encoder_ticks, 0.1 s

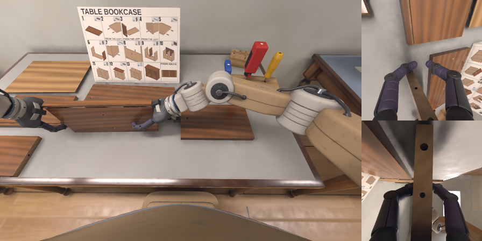R joints 70 6 -81 82 -37 0 -28, 388 163 65, 1 85 -52, -100 1 0, 10, tips 0 -12 145, 0 15 145. L joints 89 82 -90 116 -62 -10 -60, 407 436 43, 42 -11 -90, 90 0 43, 17, tips 0 17 146, 0 -17 146. Torso joints 404. Base. Head 1 55. Camera 103 2 481, 57 0 -82, 1 -100 0
2849,2113,1125,2978,1622,2043,1734,10,0,-12,145,0,15,145,3061,2981,1028,3364,1342,1930,1360,17,0,17,146,0,-17,146,404,0,0,2048,2054,2678

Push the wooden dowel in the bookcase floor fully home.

2850,2115,1126,2983,1621,2037,1739,0,0,24,119,0,-36,103,3053,2994,1025,3361,1353,1933,1342,27,0,17,146,0,-26,149,404,0,0,2048,2054,2678
